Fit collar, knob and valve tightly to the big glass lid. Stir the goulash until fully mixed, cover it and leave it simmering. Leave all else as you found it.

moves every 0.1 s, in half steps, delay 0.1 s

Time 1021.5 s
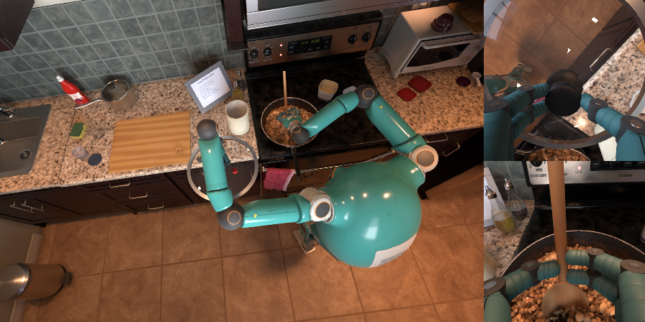C564 R534746430484545588598500518005t500487630i512509631m488509631e610699411 L457722356500600500431500573033t500526645i512476646m488476646e474698291

R478528417500492500500e456490453
R484550468500492500500e474512480
R485552523500492500500
R499540577498492501500
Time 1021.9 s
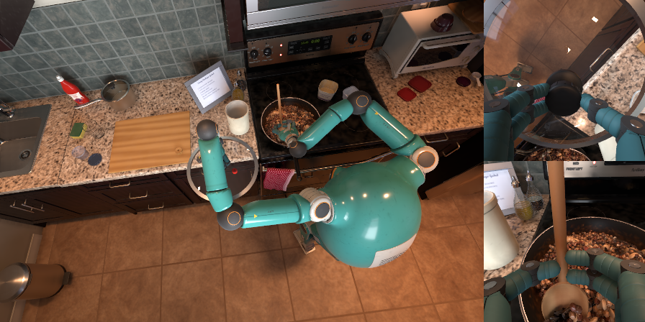C564 R528751417479545587597500523005t500487630i512509631m488509631e601697402 L457722355500600500431500573033t500526645i512476646m488476646e474698291

R515520612498492501500
R522504626500492500500
R522502626500492500500
R519498623500492500500
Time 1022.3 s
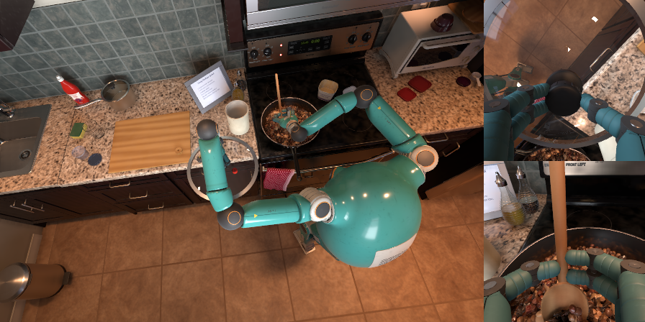C564 R531756445474546585596500530005t500487630i512509631m488509630e613701414 L457722356500600500431500573033t500526645i512476646m488476646e474697291

R514492619500492500500
R516476604500492500500
R516460584501492502500e540484516
R512468545
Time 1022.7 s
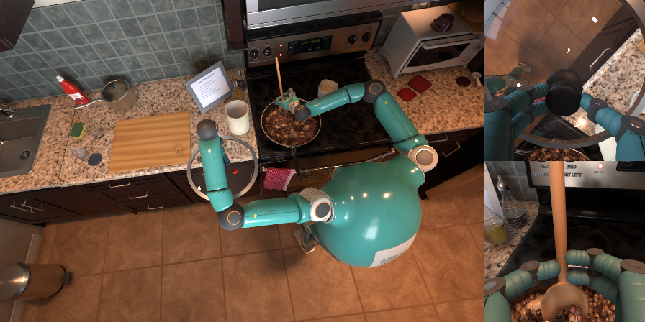C564 R534751468469546583594500535005t500487630i512509631m488509630e624700420 L457722356500600500431500573033t500526645i512476646m488476646e474698291

R505488513
R500498500
hold
hold
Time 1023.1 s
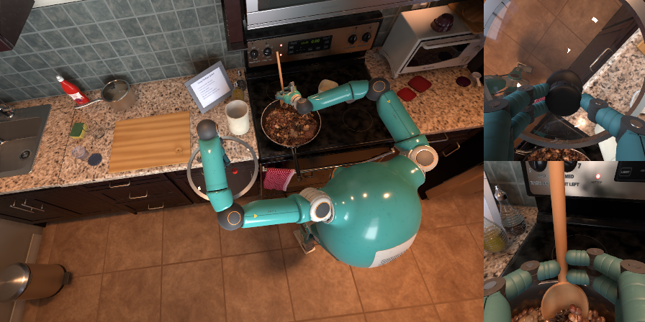C564 R534749470468545583593500536005t500487630i512509631m488509630e625700420 L457722356500600500431500573033t500526645i512476646m488476646e474698291

hold
hold
R507506526500496500500
R514514545500494500500
